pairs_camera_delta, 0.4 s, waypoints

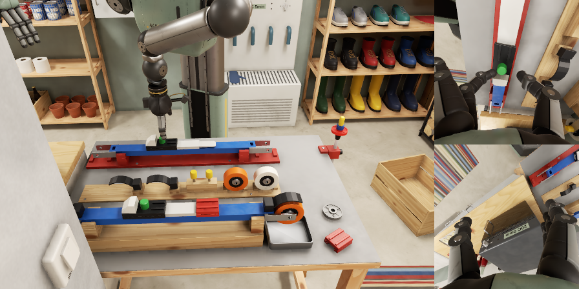R -636 -337 1019, 2 81 59, 89 26 -38, 126, tips 0 -75 145, 23 74 147, 0 74 147, -23 74 147. L -187 -48 1136, 2 80 60, 12 59 -80, 36, tips 0 28 144, 23 -101 130, 0 -26 146, -23 -101 130. Base. Camera 768, -2 -81 -59

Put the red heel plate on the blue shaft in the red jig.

R: position x=+2 y=+0 z=-1 rotation rx=+0.0 ry=-0.1 rz=+0.1 | L: position x=+82 y=+16 z=-59 rotation rx=-0.6 ry=-25.1 rz=-18.9 grip=+26 thumb thumb_x=+0 thumb_y=+14 thumb_z=+0 index index_x=+0 index_y=-1 index_z=-1 middle middle_x=+0 middle_y=-14 middle_z=+0 ring ring_x=+0 ring_y=-1 ring_z=-1 | base forward=+0 left=+0 turn_left=+0.0
